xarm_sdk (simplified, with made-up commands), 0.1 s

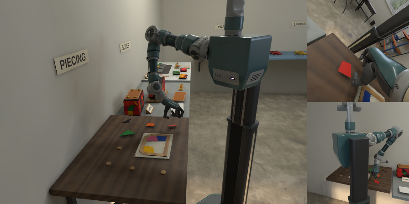R 133 -304 882, 6 14 -99, -79 61 4, 32, tips 16 15 108, 16 80 109, 6 43 75, -10 41 66, -22 39 60. Base. Camera 865 586 1446, -52 -78 -36, -82 57 -4
arm.set_servo_cartesian([132.9, -304.4, 881.9, 178.0, 8.3, -128.1])
arm.set_gripper_position(282)
arm.move_thumb(15.9, 14.7, 108.2)
arm.move_index(15.5, 79.5, 108.8)
arm.move_middle(5.8, 43.5, 74.6)
arm.move_ring(-10.0, 40.5, 66.4)
arm.move_little(-21.6, 39.1, 59.8)
base.move(0.0, 0.0, 0.0)

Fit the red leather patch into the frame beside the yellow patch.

arm.set_servo_cartesian([132.5, -304.6, 881.9, 178.0, 8.3, -128.1])
arm.move_thumb(16.0, 14.6, 108.2)
arm.move_index(15.5, 79.6, 108.7)
arm.move_middle(5.8, 43.5, 74.7)
arm.move_ring(-10.0, 40.6, 66.6)
arm.move_little(-21.0, 39.1, 60.4)
base.move(-6.7, -14.8, 0.8)
